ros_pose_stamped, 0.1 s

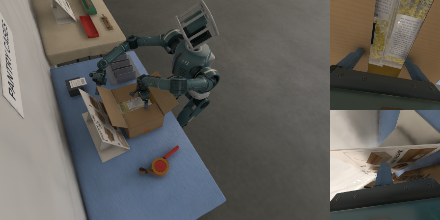R 678 -101 183, 46 75 -47, -43 -28 -86, 0. L 409 53 153, 0 0 -100, 1 -100 0, 110. Base. Camera 754 830 1240, -34 -48 -81, -89 45 11
right_pose: {position: {x: 0.6779, y: -0.1011, z: 0.1827}, orientation: {x: -0.795, y: 0.321, z: -0.084, w: 0.507}}
right_gripper: {position: 0.0000}
left_pose: {position: {x: 0.4092, y: 0.0531, z: 0.1527}, orientation: {x: -1.000, y: -0.004, z: 0.002, w: 0.002}}
left_gripper: {position: 0.1100}
base: {forward: 0.0000, left: 0.0000, turn_left: 0.000}

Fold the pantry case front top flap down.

right_pose: {position: {x: 0.6596, y: -0.0974, z: 0.2123}, orientation: {x: -0.795, y: 0.321, z: -0.085, w: 0.507}}
left_pose: {position: {x: 0.4093, y: 0.0532, z: 0.1517}, orientation: {x: -1.000, y: -0.003, z: 0.003, w: 0.000}}
base: {forward: 0.0000, left: 0.0001, turn_left: 0.000}
